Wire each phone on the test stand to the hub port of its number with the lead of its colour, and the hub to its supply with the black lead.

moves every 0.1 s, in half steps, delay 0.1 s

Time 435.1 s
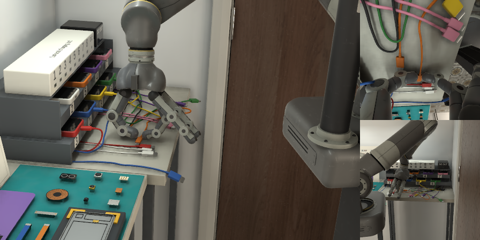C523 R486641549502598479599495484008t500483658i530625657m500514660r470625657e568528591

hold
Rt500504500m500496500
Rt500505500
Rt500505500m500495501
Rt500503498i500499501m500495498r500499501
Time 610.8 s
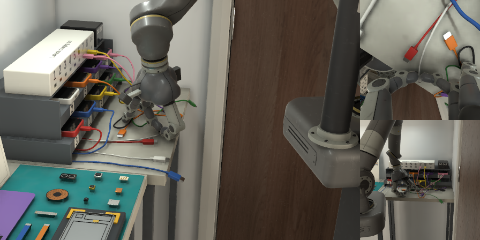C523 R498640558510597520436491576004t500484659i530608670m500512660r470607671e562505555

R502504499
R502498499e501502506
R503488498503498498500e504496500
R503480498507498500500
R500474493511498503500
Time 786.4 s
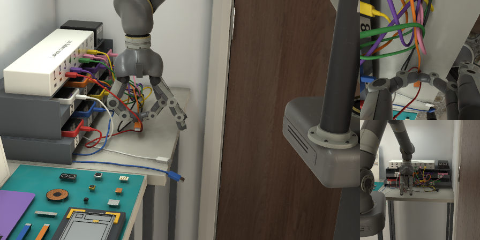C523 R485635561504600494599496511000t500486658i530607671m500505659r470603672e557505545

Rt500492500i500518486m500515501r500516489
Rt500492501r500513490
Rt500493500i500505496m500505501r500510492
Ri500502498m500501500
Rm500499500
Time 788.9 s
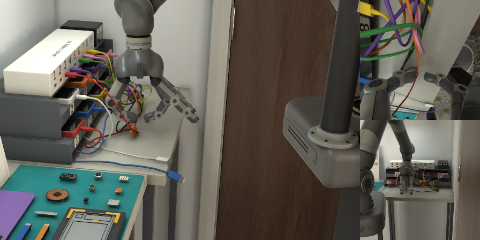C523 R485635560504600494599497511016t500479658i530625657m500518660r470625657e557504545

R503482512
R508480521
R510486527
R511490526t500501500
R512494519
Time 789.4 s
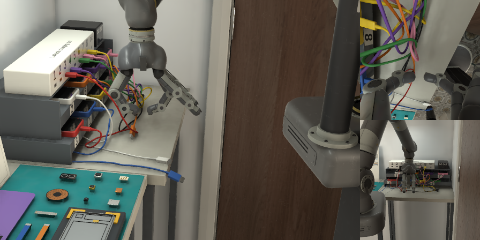C523 R487631566504600494599497511018t500477658i530625657m500518660r470625657e559503546

R506498510
R502500503
hold
hold
R497494495
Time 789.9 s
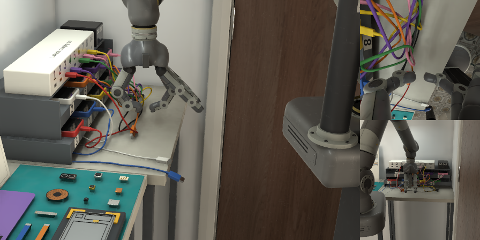C523 R488631567504600494599496511017t500479658i530625657m500518660r470625657e560503546

R489492490503502501500
R482496486507506500500
R479504485510510501500
R485514491510510501500
R494520494
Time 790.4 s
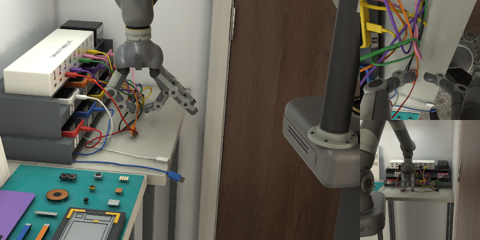C523 R484631564504600500600496504017t500479658i530625657m500518660r470625657e557503542

R499518498
R500514500
R500508500
hold
hold
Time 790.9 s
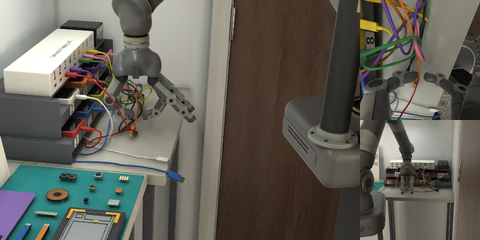C523 R483635564504600500600496504016t500479658i530625657m500518660r470625657e556505542

R501506502t500504500m500496500
R499514503t500505500m500495500
Rm500495500
Rt500504500m500495500
Rt500504500m500495500
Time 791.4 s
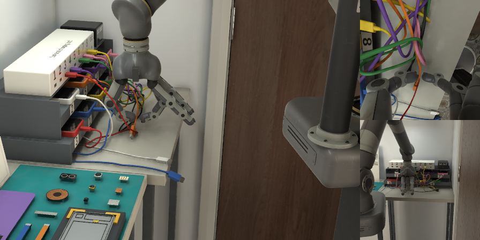C523 R483637564504600500600496504006t500484658i530625657m500513660r470625657e555505543

R500500500m500495500
Rt500504500m500495500
Rt500504500m500495500
Rt500505499m500494499
Rt500501499m500498499
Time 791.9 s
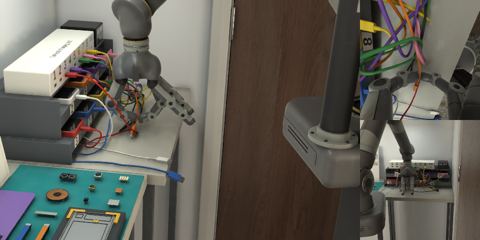C523 R483637564503600500600497504000t500487659i530625657m500509662r470625657e555505543

R501494509t500506496i500497503m500489494r500498501
R503488517t500512492i500493506m500481487r500495504
R505482523496500500500t500516489i500493506m500475482r500491507
R503480524493500500500t500514491i500492506m500478484r500492506
R505482523490500499500i500492506r500495504
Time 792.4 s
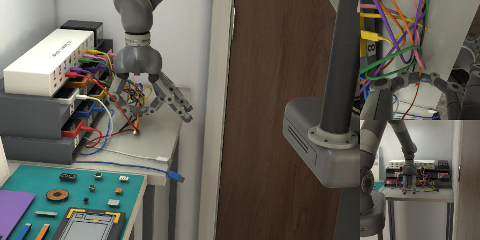C523 R484633569503600497600497504000t500489657i530618663m500506659r470612668e556505545

R504484518490500499500i500492506m500479486r500498501
R502490511i500492505r500499500
Ri500492505
R500500500i500492505r500495503
Ri500492505r500493504
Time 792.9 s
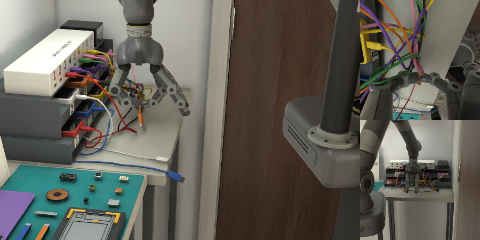C523 R484631571504600493600496504000t500489657i530606671m500506659r470607670e557505548

Ri500492504r500493504
Ri500495502
Ri500497501r500496502
Ri500496501
Rr500497501
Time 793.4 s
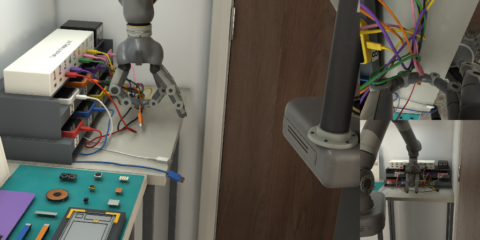C523 R484631571504600493600496504000t500489657i530597675m500506659r470599675e557505548

R502500499500498500500i500497501r500497501
R507500496500484500500
R513498494501470497500r500497501
R515498490501458494500
R517500489501450494500
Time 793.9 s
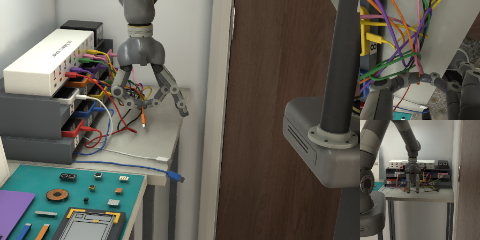C523 R487631570507600495597495525000t500489657i530594676m500506659r470595676e558504548

R515502486501444494500
R513504487504440495500
R509506485506438494500
R508508483506438494500
R508512486507438496500
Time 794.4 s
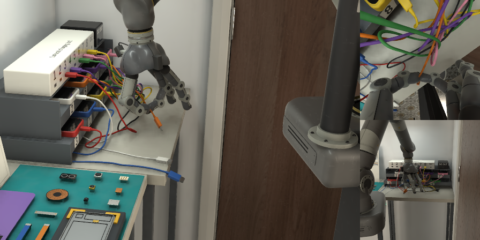C523 R490632566512599504567488574000t500489657i530594676m500506659r470594676e558504546

R506514487508440497500
R501518487510448496500
R499520487510456496500
R499518487507464496500
R499514491503472498500
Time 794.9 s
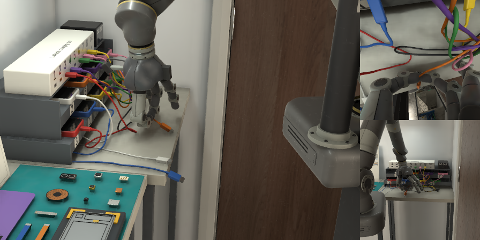C523 R490637563511598518525480595000t500489657i530594676m500506659r470594676e557504543

R502508496503486501500
hold
R500498500
hold
hold
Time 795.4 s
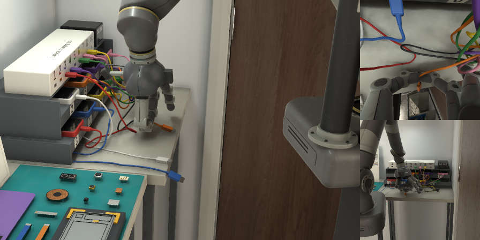C523 R490638563509598519519479596000t500489657i530594676m500506659r470594676e557504542

hold
R502500503506508499500
R503500505512516497500
R501500506514522496500
R503500508515524493500
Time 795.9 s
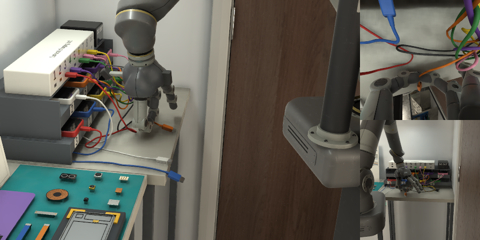C523 R491638564513596525529472592000t500489657i530594676m500506659r470594676e554505539

R503500508513520494500
R500498504511516495500
R502500503508510497500
hold
hold
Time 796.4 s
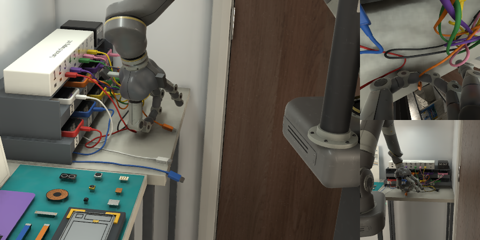C523 R491638565520593531539464585000t500489657i530594676m500506659r470594676e551507537

hold
hold
hold
Rt500510494i500505498m500483489r500505498
Rt500500498i500517491m500497496r500516492
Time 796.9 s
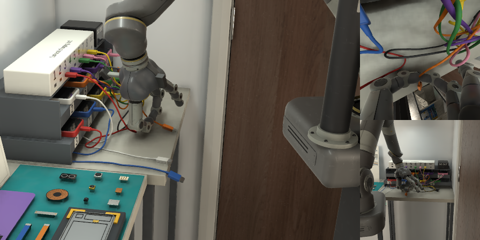C523 R491638565520593531539464585000t500489657i530595676m500506659r470595676e551507536

Rt500491500i500523486m500510500r500526484
Rt500489501i500521486m500513501
Rt500489502i500517488m500514502r500515489
Rt500494501m500508501r500508493
Rt500498500m500502500
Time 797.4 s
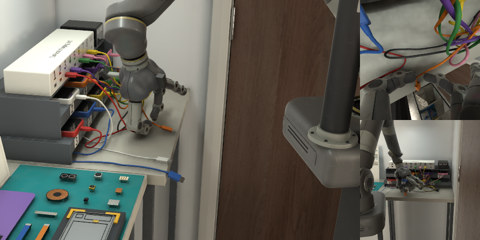C523 R491638565520593531539464585019t500478658i530624658m500520660r470623659e551507536

Rr500502498
hold
hold
Rt500500501
hold
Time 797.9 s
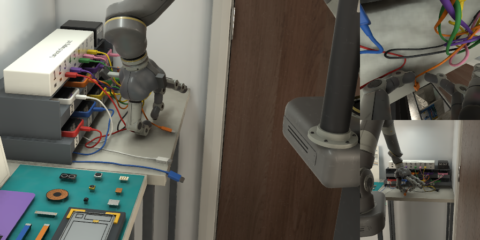C523 R491638565520593531539464585019t500478657i530625657m500520660r470625657e551507536

hold
hold
R500496500
R500492500
hold
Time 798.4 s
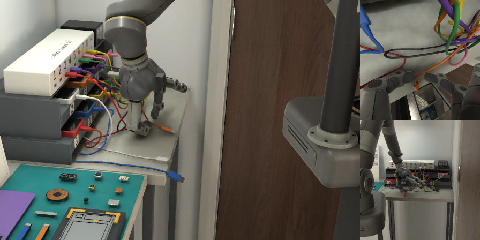C523 R491637565520593531539464585019t500478658i530625657m500520660r470625657e551507536

hold
hold
R504488502492500503500
R508478505483500506500
R515478505473500505500
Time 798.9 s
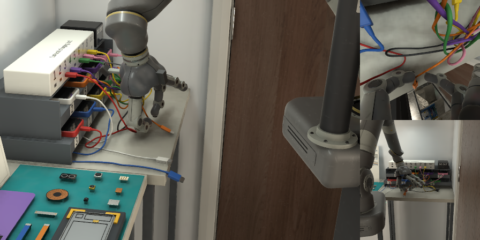C523 R492635565518595525540470587019t500478658i530625657m500520660r470625657e554505539

R521486503465500501500
R522492501464498499500
R517496501471500499500
R510498501483500499500
hold
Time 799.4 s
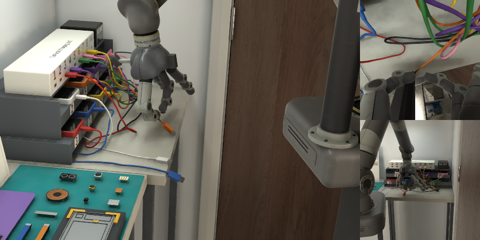C523 R496633565518598500539493592019t500478658i530625657m500520660r470625657e560503549

hold
hold
hold
hold
R501500497t500501500m500499500
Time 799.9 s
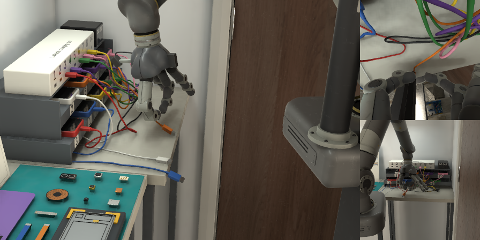C523 R496633565518598499539493592019t500478658i530625657m500520660r470625657e560504549

R502498492497502499500t500501499m500498499
R501498487496504498500t500505498i500497503m500493497r500496504
R500502486493504497500t500501499i500499500m500498499r500500501
R499508484493504497500t500505498i500497502m500493497r500495504
Rt500500501i500501499m500500501r500501499
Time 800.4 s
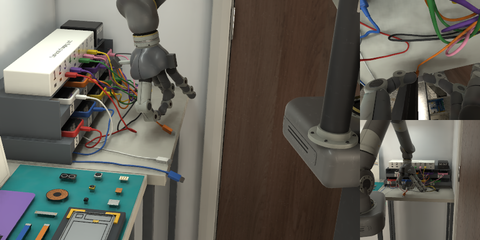C523 R497633562520598495542496591011t500481657i530622659m500515658r470622659e559505550

Rt500503499i500497502m500495499r500499500
Rt500500501i500502499m500501502r500506495
Rm500503502
Ri500503498m500504502r500503497
Rr500504497
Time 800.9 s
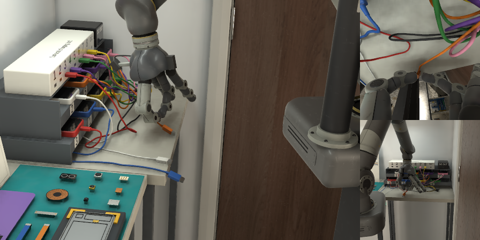C523 R497633562520598494542496591010t500482657i530625657m500515660r470622659e559505550

Rr500503497
hold
hold
R514500503
R523502507
R520504506r500504496
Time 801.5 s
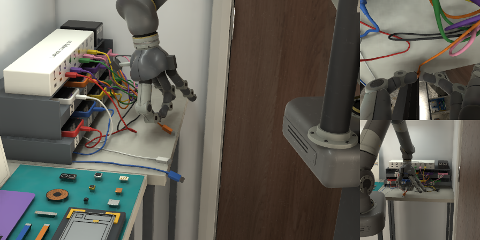C523 R498634562520598495542496591011t500482658i530625657m500516660r470622659e560504550

R513508501
R503510501
R497510499
R493510500
R493510500
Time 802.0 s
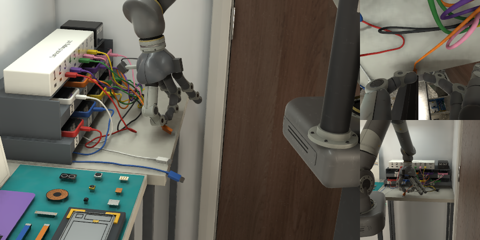C523 R500636563520598494542496591011t500482658i530625657m500516660r470622659e559504550

R493508500
R493506497
hold
hold
hold
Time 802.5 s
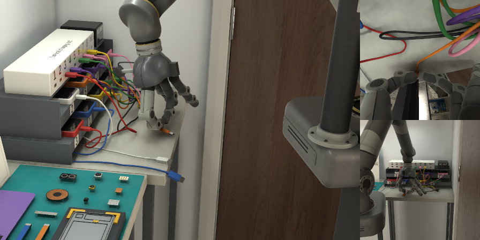C523 R498638562520598494542496591011t500482658i530625657m500516660r470622659e558506551

hold
hold
hold
hold
hold
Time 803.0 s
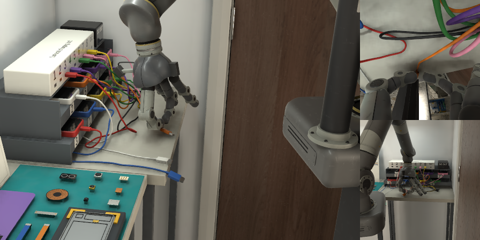C523 R499638562520598494542496591011t500482658i530625657m500516660r470622659e558506551

R501502497500508500500
R499506494500514500500
R499506494498514501500
R498506497498514501500
R498506497498510501500e502504511
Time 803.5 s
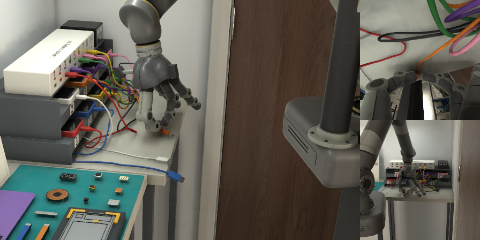C523 R498639561519598492550497586011t500482658i530625657m500516660r470622659e557506551

R498504497498506501500
hold
hold
R499500498
R498502497
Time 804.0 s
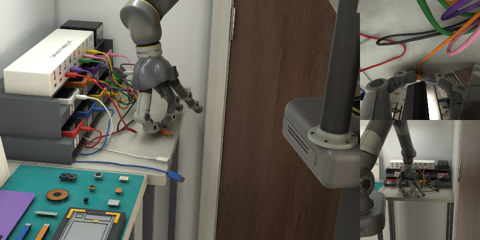C523 R498639561519598490554498584011t500482658i530625657m500516660r470622659e558506552

R498504497502500499500
R498506497503500498500
R499508498503498498500
R499508498503498498500
R499506498
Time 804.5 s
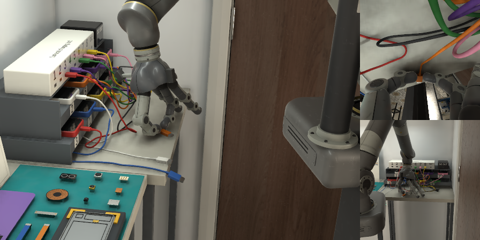C523 R497641560520598493553496585011t500482658i530625657m500516660r470622659e556508551

R500502500502500499500
hold
hold
Rt500502499m500497498r500502498
R502500499t500503499i500498502m500495498r500500499
Ri500496503r500499501
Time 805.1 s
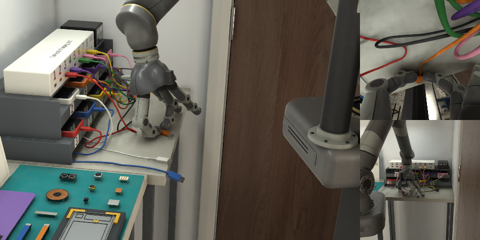C523 R497641560521598494553494585011t500482657i530625657m500516659r470622660e555508551

Ri500495504r500499501
Ri500496504r500499500
Ri500493505
Rt500503499
R502496499r500496503
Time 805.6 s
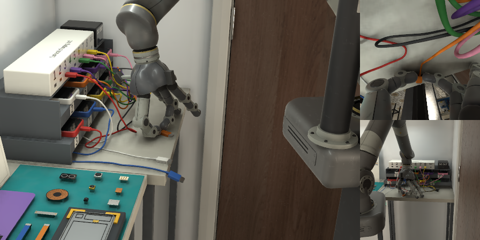C523 R497641560521598494553494585010t500482658i530617663m500515659r470618663e555508551

R502490499
R502486499502500499500m500495498
R504484500503498498500t500504498i500498501r500497502
R508478497503492498500i500497502m500494498r500497502
R512470497503486498500t500505498i500495504m500493497r500494504
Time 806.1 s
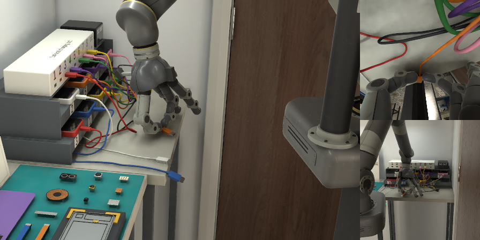C523 R498638560522598496552492585009t500483658i530613666m500515660r470613666e557506549

R516458499507480496500t500505497i500495504m500492496r500493505
R519454500507476496500t500506497i500493505m500491496r500492505
R512470500505484497500i500493504m500490495r500493504
R506490501t500507496m500489494
Rt500508496i500496502m500488494r500496502
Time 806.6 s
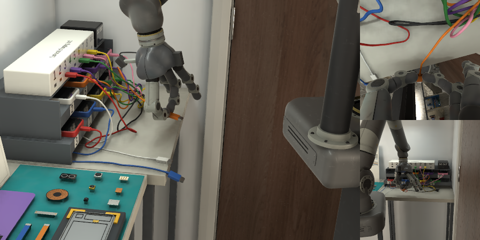C523 R502629560524597504537487592009t500483658i530605672m500515660r470604672e562501544

Rt500507496i500495503m500489494r500495502
Ri500494503r500494503
hold
R500498500500498500500i500496502r500496502
R503484498502488499500
